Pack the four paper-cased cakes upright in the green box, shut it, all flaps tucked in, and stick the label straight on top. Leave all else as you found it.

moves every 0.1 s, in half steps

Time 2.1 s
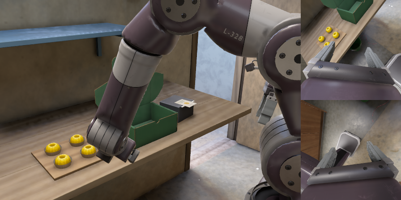C521 R583594449472595487529522593094e621484420 L476599416495560580586543473094e512504358

R503498499 L503498499
R503494499 L503494499
R503486499e500486500 L501484498e500486500
R501472498e498472504 L501470498e497472501
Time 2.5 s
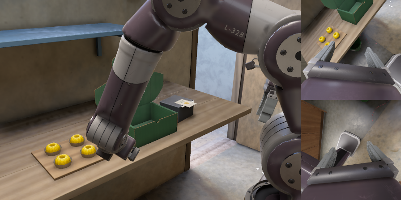C521 R583592449472595487530522593094e621482419 L476596416495560580586543473094e513503358

R500460500e499460502 L503460499e500462500
R503450499e502458494 L503452499e504456500
R503448499e506456491 L502446501e505452498
R503454499e502458496 L503452499e503456499
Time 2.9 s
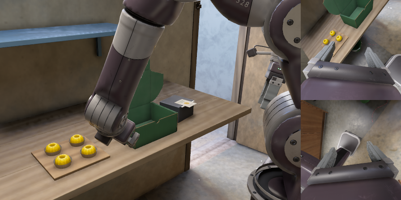C521 R583582449472595487530522593094e621473418 L476587416495560580586543473094e513494358

R502458501e499458502 L503458499e500460500
R500460500e499458502 L501458498e498460499
R501458498e500458500 L500458500e498458499
R503456499e501458498 L503456499e500458500
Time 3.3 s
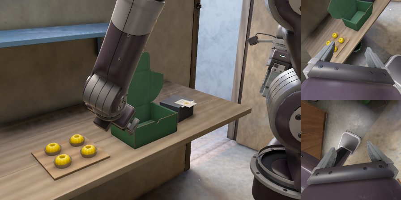C521 R583572449472595487530522593094e621464419 L476577416495560580586543473094e513485358

R503456499e500458500 L503456499e500458500
R503460499e499460502 L503458499e500460500
R503460499e499460502 L503460499e498460499
R503458499e499458502 L503458499e500460500
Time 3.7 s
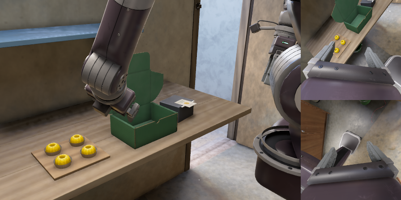C521 R583563449472595487530522593094e621455418 L476568416495560580586543473094e513475358

R501460498e498458504 L501460498e497460501
R501470498e494462510 L501468498e492466503
R503482499e494476509 L502482501e495480502
L502492501
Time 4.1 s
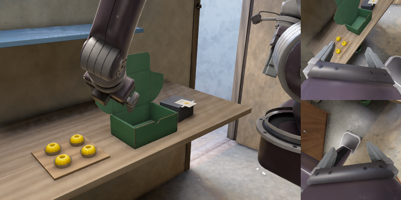C521 R583558448472595486530522593094e620447420 L476563416495560580586543473094e512468358

hold
hold
hold
hold
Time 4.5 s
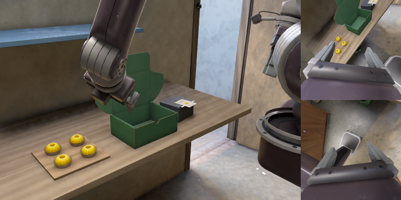C521 R583558449472595487530522593094e621447420 L476563416495560580586543473094e512468358

B502499500
B510498501
B522495503
B534493505
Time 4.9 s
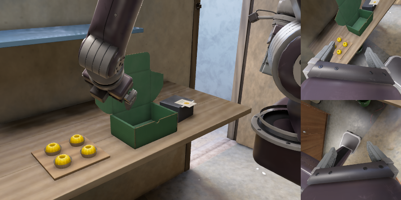C521 R581557453472595487529521593094e619447424 L474562420494559580586544474094e510468362

B545490506
B553488507
B557488508
B559488508
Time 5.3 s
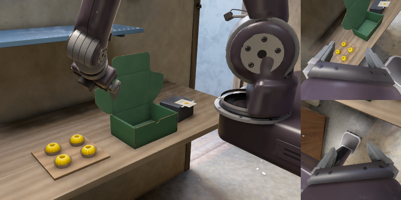C521 R568558476472595486527522594094e608447445 L461563440493560580587543476094e501468380

B560487508
B556488507
B550489506
B542491505
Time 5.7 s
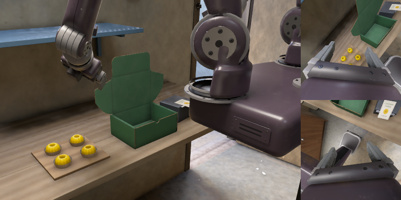C521 R555558497473595485525522594094e595447467 L449563460491560579587543477094e490468401

B533493505
B520495503
B508498501
hold
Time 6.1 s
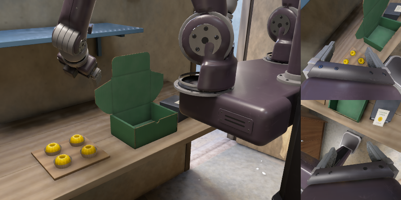C521 R551558504473595485524522594094e590447476 L446563465490560579587543478094e486468409

hold
hold
hold
R498502506
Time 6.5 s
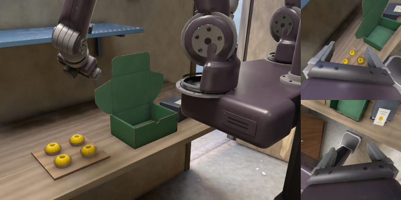C521 R551558503473595485524522595094e590447476 L446562465490560579588543478094e485468409

hold
hold
hold
hold
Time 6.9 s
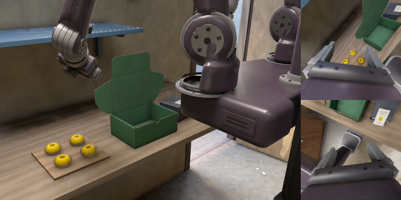C521 R551558503473595485524522595094e590447477 L446562465490560579587543478094e485468409

L497532490488474482494
L492568482476448462486
L490584477473432455500
L486586475474424453492
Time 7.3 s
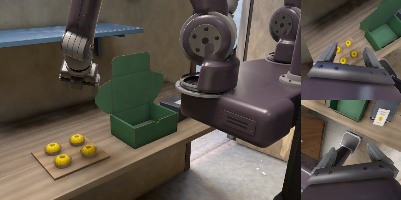C521 R551558503473595485524522595094e590447477 L443577461481575563598517510072e484471413

L482584475477420456500
L478584476477416460500
L477582478481416466500
L477574482485418474495
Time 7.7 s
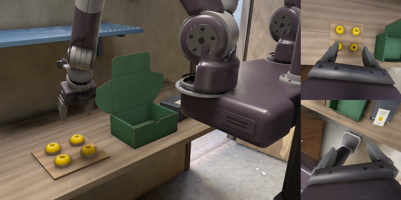C521 R551558503473595485524522595094e590447477 L438595457474589537576496565067e479479422

L480564485485428483500
L485552490489438489500
L490540492492450493500
Re498500504 L492536493493456495500e529556503
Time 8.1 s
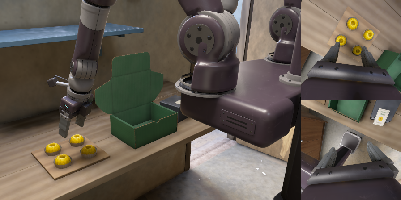C521 R551558503473595485524522595094e590447476 L435607455470594518541496591067e480490427

Re498500506 L492536493494458498500e532560500
Re498500506 L491534494496458500500e527560502
Re498498504 L492540493495454502500e521564506
Re497498501 L494544493495454502500e518566509
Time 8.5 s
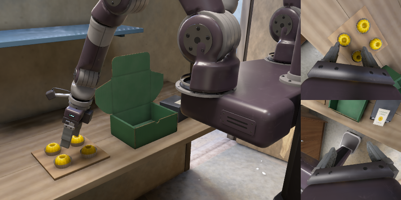C521 R551558503473595485524522594094e590447477 L433616454467594503509499600067e485503428

L496528494497470503500e510540508
Le503512503
hold
hold
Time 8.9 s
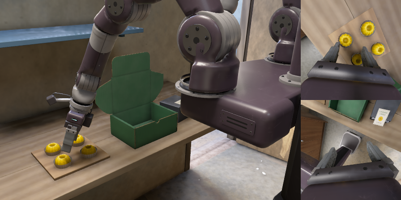C521 R551558503473595485524522595094e590447477 L432618453466594500500500600067e486508429

hold
hold
hold
L502496501
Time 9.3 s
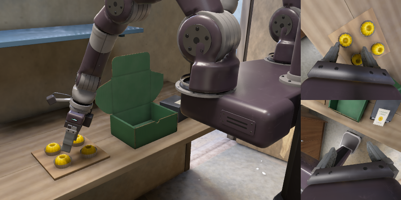C521 R551558503473595485524522595094e590447477 L432618454466594500500500600067e486508429

hold
hold
hold
L498500495500514500500
L493502491500530500500
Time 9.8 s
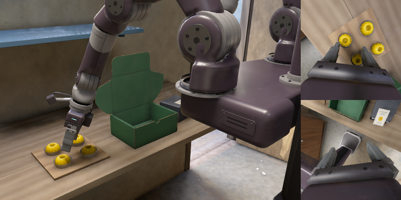C521 R551558503473595485524522595094e590447477 L432618453466594501504500600067e485508429

L492502488500536500500
L493502491502536501500
L493502491503536499500
L493500491500536500500
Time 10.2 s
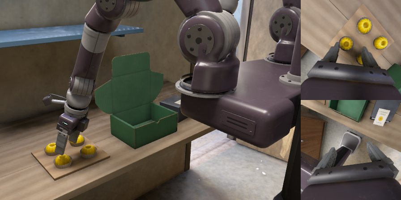C521 R551558503473595485524522595094e590447477 L430619451468594511531500595067e480505427

L493502491500536500500
L493502491500536500500
L494504489500536500500
L493512491500534500500
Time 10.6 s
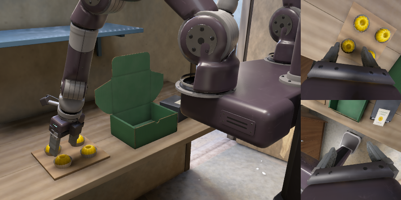C521 R551558503473595485524522595094e590447477 L428620449472594519556501583067e471503425

L493542497502524501500
L490566503502514501497
L494552504500506500496
L497526501
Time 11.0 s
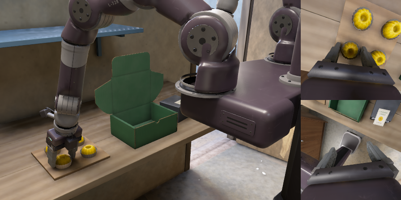C521 R551558503473595485524522595094e590447477 L426631449475594522567500575063e465512425

L500506500500500500497
L503498499
L503498499502500501497
hold
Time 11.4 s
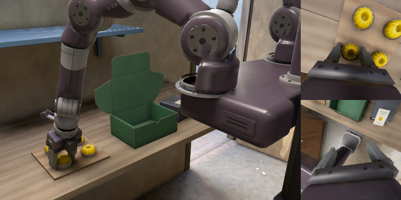C521 R551558503473595485524522595094e590447477 L426632449475594523567500574057e465513425

L500498500500498500497
hold
L503498499
hold
hold
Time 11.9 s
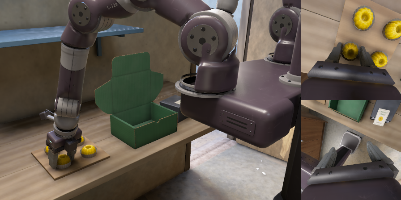C521 R551558503473595485524522595094e590447477 L426632449475594523566500575055e465513425

hold
hold
L503498499499500502497
L503498499499500502496
L503498499500500500509
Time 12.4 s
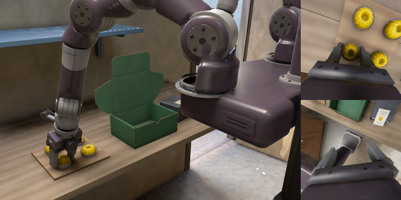C521 R551558503473595485524522595094e590447477 L426632449474594522566500575053e466514425

L502500501500500500497
L500498500500500500509
hold
hold
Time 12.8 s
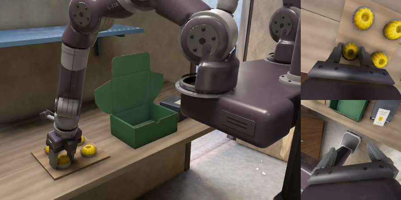C521 R551558503473595485524522595094e590447477 L426632449474594522566500575053e465514425

hold
hold
hold
L503498499
hold
hold
L503498499
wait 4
L507456503500502500500
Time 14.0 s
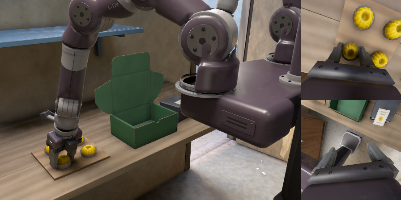C521 R551558503473595485524522595094e590447477 L426632449474594522566500575053e466514425

L517418511501506498500
L545424527501518492500
L572448545502530486500
L586466554502534484500
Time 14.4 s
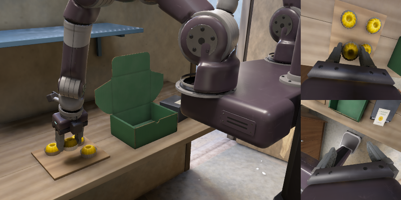C521 R551558503473595485524522595094e590447477 L434618455482595526575497566053e467498429

L590472556503534482500
L590474554500534483500
L590476554498534484500
L591476557497534486500
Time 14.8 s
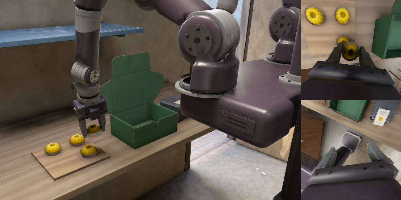C521 R551558503473595485524522595094e590447477 L453612467499596528588487546053e471490439

L590478556496532488500
L584482558493528491500
L584486560491526494500
L579490565493526497500
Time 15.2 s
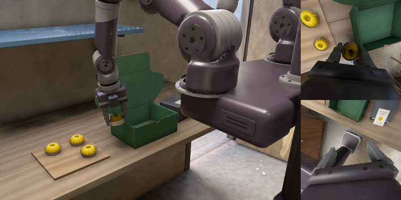C521 R551558503473595485524522595094e590447477 L471608480511597521595484527053e481487450

L576494568493524501500
L573498571493522506500
L571500570493520508500
L568500571492518510500
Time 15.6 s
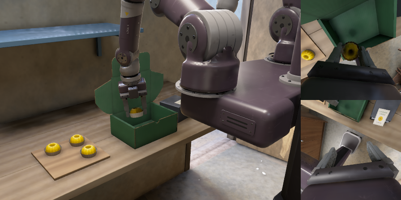C521 R551558503473595485524522595094e590447477 L488608495510599513599488511053e495488461

L568500571493518512500
L568500571494520515500
L564500565497518514500
L540498540499512508500
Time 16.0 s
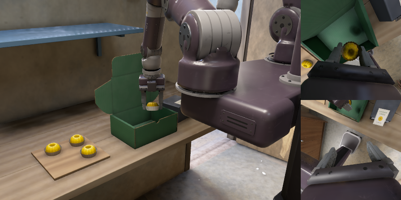C521 R551558503473595485524522595094e590447477 L501609509503600507600498498053e511493470

L514498512
L500498500500500500500
hold
hold
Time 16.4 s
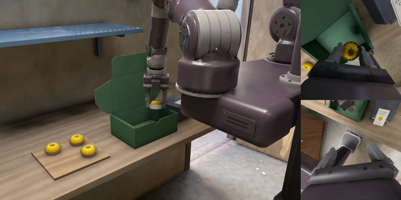C521 R551558503473595485524522595094e590447477 L505609513500600507600500495053e513494470

L500498496
hold
L502522496
L503564497500502500500
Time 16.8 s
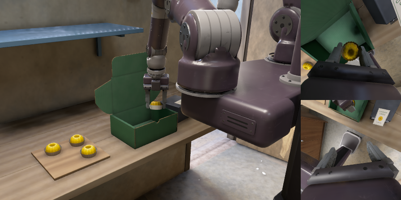C521 R551558503473595485524522595094e590447477 L505611512500600506600500495053e513495471

L503594497
L500602500
L497586501
L498552499
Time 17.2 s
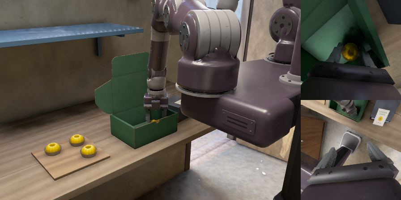C521 R551558503473595485524522595094e590447477 L505631513501600506600500494053e512513475

L501522498
L501506498
hold
hold
